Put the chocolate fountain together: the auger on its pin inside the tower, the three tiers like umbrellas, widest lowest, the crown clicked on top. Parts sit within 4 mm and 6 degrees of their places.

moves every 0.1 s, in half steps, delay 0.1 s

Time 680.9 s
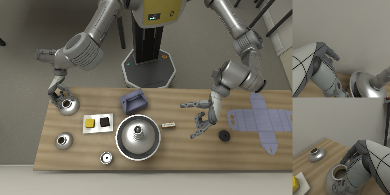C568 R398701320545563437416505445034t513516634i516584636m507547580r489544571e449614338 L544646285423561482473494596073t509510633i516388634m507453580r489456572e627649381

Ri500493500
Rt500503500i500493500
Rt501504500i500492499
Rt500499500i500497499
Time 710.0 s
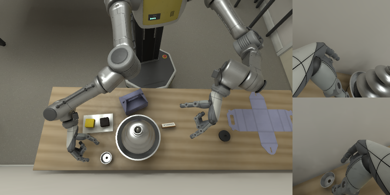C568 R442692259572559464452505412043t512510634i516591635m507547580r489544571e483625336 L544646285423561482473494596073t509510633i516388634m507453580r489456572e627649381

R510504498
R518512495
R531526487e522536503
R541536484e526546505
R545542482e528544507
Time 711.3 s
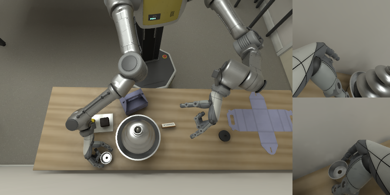C568 R457707252572559464452505412043t512510634i516591635m507547580r489544571e490637338 L544646285423561482473494596073t509510633i516388634m507453580r489456572e627649380

hold
Rt500502500i500499500
Rt501506500i500495500
hold
Ri500495500
Ri500495500
Ri500495500
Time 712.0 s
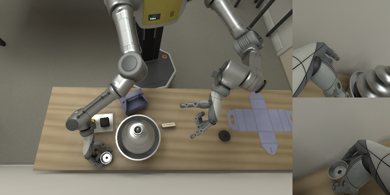C568 R457707252572559464452505412035t513516634i516586635m507547580r489544571e490637338 L544646285423561482473494596073t509510633i516388634m507453580r489456572e627649380

Rt500501500i500495500
Rt500502500i500495500
Rt501503500i500495500
Ri500495500
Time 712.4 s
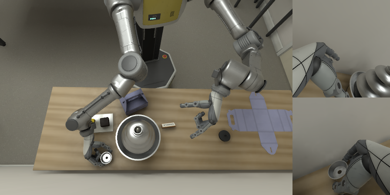C568 R457707252572559464452505412031t513517634i516580635m507547580r489544571e490637338 L544646285423561482473494596073t509510633i516388634m507453580r489456572e627649380

Rt501504500i500495500
Ri500495500
Rt501504501i500495500
Rt500503500i500496499
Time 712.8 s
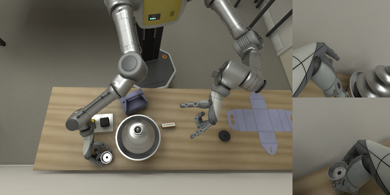C568 R457707252572559464452505412025t514520634i516575636m507547580r489544571e490637338 L544646285423561482473494596073t509510633i516388634m507453580r489456572e627649380

Rt500510498i501490497m500500497r500500498
Rt501517496i502484495r500500497
Rt501519496i502482495m500500496r500500497
Rt501520496i502481495m500500497r500500497
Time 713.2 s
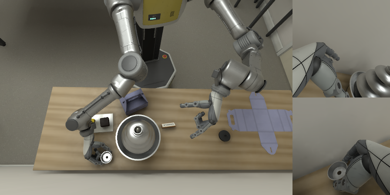C568 R457707252572559464452505412022t514522634i516573635m507547578r489544569e490637338 L544646285423561482473494596073t509510633i516388634m507453580r489456572e627649380

Rt501520496i503481495m500500497r500500497
Rt501520496m500500497r500500497
Rt501521495i503480494m500500497r500500497
Rt501521495m500500497r500501497
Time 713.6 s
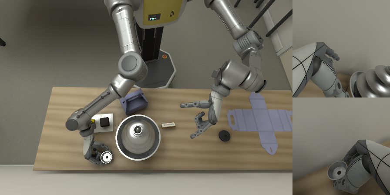C568 R457707252572559464452505412022t514522634i517573635m507548574r489544565e490637338 L544646285423561482473494596073t509510633i516388634m507453580r489456572e627649380

R500488502t501521495m500500497r500501497
R500474502t501521495m500500497r500501497
R502450502500496500500t501521495m500500497
R506428504500492500500t501521495m500501497r500501498
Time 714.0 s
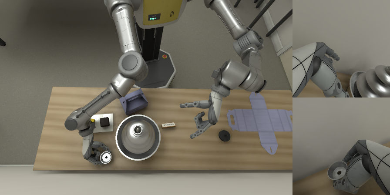C568 R456704252572559464453505412021t514522634i516573635m507548570r489545562e491636338 L544646285423561482473494596073t509510633i516388634m507453580r489456572e627649380

R510408506500484500500t501521495e498450498 Le496500498
R516398511500478500500t501521495r500501499e492444498
R521390513500474500500t501521495e492442500
R529390515500472500500t501521495e496448502
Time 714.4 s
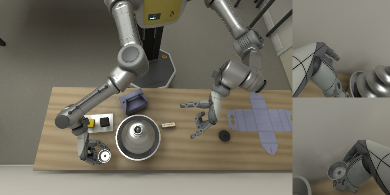C568 R459685253576559473464505407022t514522634i516573635m507549568r489546560e491625338 L544646285423561482473494596073t509510633i516388634m507453580r489456572e627648381

R531392516500470498500t501521495e492450504
R533392516500468498500t500521495e486448503
R533392518500466500500t500521495e482450503
R533392518500466500500t500521495e480450505
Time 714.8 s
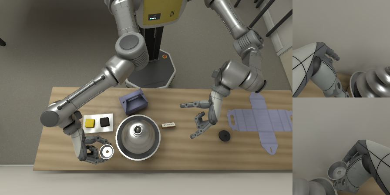C568 R466662257580559491485505401022t514522634i516573635m507549568r489546560e491613339 L544646285423561482473494596073t509510633i516388634m507453580r489456572e627648381

R535394518500466500500t500521495i504479494
R537394518500468498500t500521495
R543400522500470498500t500521495
R549406528500472500500t500521495
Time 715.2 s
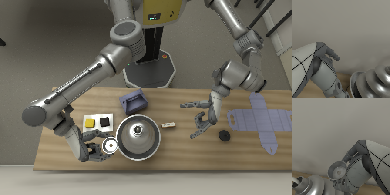C568 R473640261580559510508506401022t514522634i517573635m507549568r489546560e488602341 L544646285423561482473494596073t509510633i516388634m507453580r489456572e627648381

R557422531500478500500t500521495
R562440535500482498500t500521495
R562462535500488498500t500521495e537476520
R555478531500492500500t500521495
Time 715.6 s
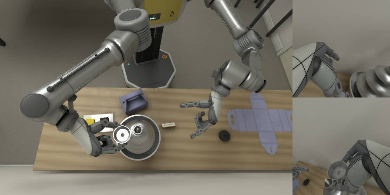C568 R485625268578559522523506403022t514522634i517573635m507549568r489546560e492594345 L544646285423561482473494596073t509510633i516388634m507453580r489456572e627648381

R547492526500496500500t500521495
R535502524t500521495
R523506517t500521495
R514506511t500521495
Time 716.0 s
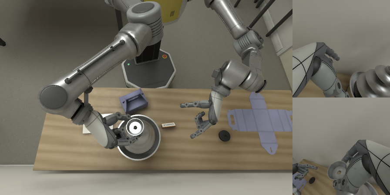C568 R494625273577559524525505403022t514522634i517573635m507549568r489546560e501591349 L544646285423561482473494596073t509510633i516388634m507453580r489456572e627648381

Rt500521495
R502500504t500521495
Rt500521495
Rt500521495
Rt500521495
R500500502t501521495
R500504502t501521495i502480494
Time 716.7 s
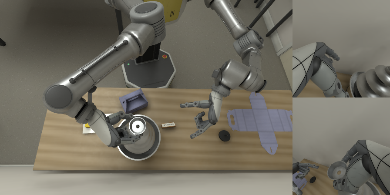C568 R496625274577559524526506404022t514522634i517573635m507549568r489546560e503592349 L544646285423561482473494596073t509510633i516388634m507453580r489456572e627648381

R500508500t501521495
R500508500t501521495
R500508500t501521495
R500508502498500500500t501521495e492502496
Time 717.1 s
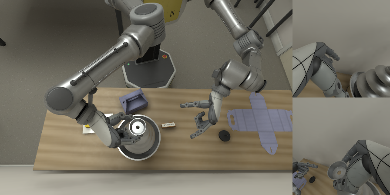C568 R496627273577559524526506404022t514522634i517573635m507549568r489546560e503593349 L544646285423561482473494596073t509510633i516388634m507453580r489456572e627648381

R500510502t501521495e490496498
R500508502t501521495e490494498
R500508502t501521495e492500496
R500508504t501521495
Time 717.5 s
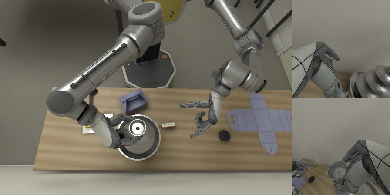C568 R496630273577559524526505403022t514522634i517573635m507549568r489546560e502591349 L544646285423561482473494596073t509510633i516388634m507453580r489456572e627648381

R500510504t501521495
R500508502t501521495
R500508502t501521495
R500508502t501521495
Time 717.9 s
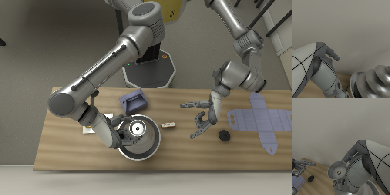C568 R495632273577559524526505403022t514522634i517573635m507549568r489546560e502592349 L544646285423561482473494596073t509510633i516388634m507453580r489456572e627648381

R502508504t501521495
R502510504t501521495
R500510502t501521495
R500508502t501521495
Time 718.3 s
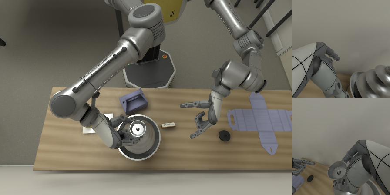C568 R496634273577559523526505403022t514522634i517573635m507549568r489546560e503593349 L544646285423561482473494596073t509510633i516388634m507453580r489456572e627648381

R500506502t501521495
R500504504t501521495
Rt501521495
Rt501521495
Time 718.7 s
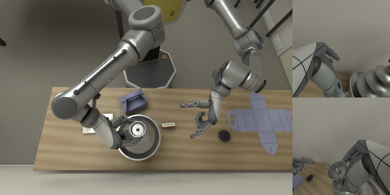C568 R495636273577559523526505403022t514522634i517573635m507549568r489546560e503594348 L544646285423561482473494596073t509510633i516388634m507453580r489456572e627648381

R500498502t501521495
Rt502528492i504473490
R500500502t503540486i506462483r500500501
R500502502t504541485i506461482
R500504502t504541485i506460482
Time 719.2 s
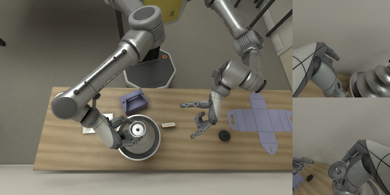C568 R495636273577559524526505403021t514523634i517572635m507549568r489546560e503594348 L544646285423561482473494596073t509510633i516388634m507453580r489456572e627648381

R500506502t504541485
R500510502t504541485r500500499
R500512502t504540485
R500514502t504540485
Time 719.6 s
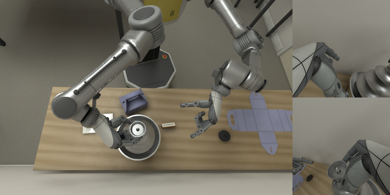C568 R495636273577559523526504403020t514524634i517573635m507549568r489546561e503595348 L544646285423561482473494596073t509510633i516388634m507453580r489456572e627648381

R502516502t504540485
R502518500t503540485
R500518500t504540485i506460481
Rt504540485
